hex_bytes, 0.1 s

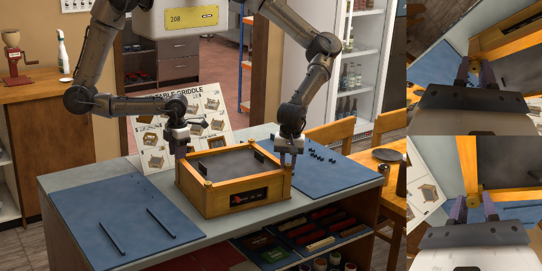R -89 714 1562, 0 100 0, 52 0 -86, 33. L 281 712 1468, 0 100 0, -97 1 23, 23. Base. Camera 846, 0 38 92, 100 0 0

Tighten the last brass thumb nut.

8008008008008008009D18008008008008008009D1800800800
